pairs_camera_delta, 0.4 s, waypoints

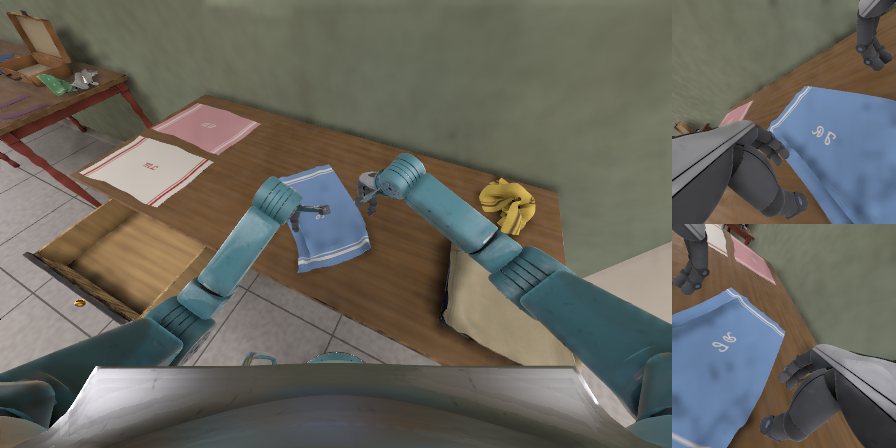R 90 -61 658, 1 58 82, -25 -79 56, 52, tips 15 14 124, 21 80 125, 4 80 125. L -117 -16 627, 0 57 82, 25 79 -56, 52, tips 15 -13 125, 21 -80 125, 4 -81 125. Base. Head 0 55. Camera 1401, 0 -57 -82

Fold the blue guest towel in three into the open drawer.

R: position x=-14 y=+15 z=+44 rotation rx=+0.5 ry=-4.2 rz=-5.3 grip=-1 thumb thumb_x=+0 thumb_y=+0 thumb_z=+0 index index_x=+0 index_y=+0 index_z=+0 middle middle_x=+0 middle_y=+0 middle_z=+0 | L: position x=+1 y=+31 z=+32 rotation rx=+0.5 ry=-3.9 rz=-5.6 grip=+1 thumb thumb_x=+0 thumb_y=+0 thumb_z=+0 middle middle_x=+0 middle_y=+0 middle_z=+0 | base forward=+0 left=+0 turn_left=+0.0
